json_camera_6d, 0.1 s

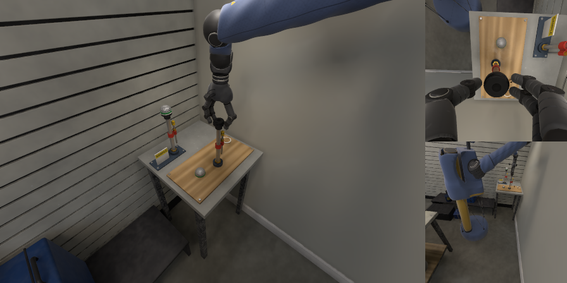R 28 -87 745, 0 76 65, -73 -45 51, 58, tips 0 -41 176, 15 40 178, -15 39 178. Base. Head 11 40. Camera 1462, 0 -76 -65
{"arm": {"position": [0.028, -0.087, 0.745], "rotation": [-0.682, 0.476, -0.555, -0.731, -0.449, 0.514], "gripper": 0.058, "thumb": [0.000, -0.041, 0.176], "index": [0.015, 0.040, 0.178], "middle": [-0.015, 0.039, 0.178]}, "base": [0.000, 0.000, 0.000], "head": [0.200, 0.702]}

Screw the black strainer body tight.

{"arm": {"position": [0.028, -0.088, 0.746], "rotation": [-0.301, 0.622, -0.723, -0.954, -0.196, 0.228], "gripper": 0.059, "thumb": [0.000, -0.041, 0.176], "index": [0.015, 0.040, 0.178], "middle": [-0.015, 0.040, 0.178]}, "base": [0.000, 0.000, 0.000], "head": [0.200, 0.702]}
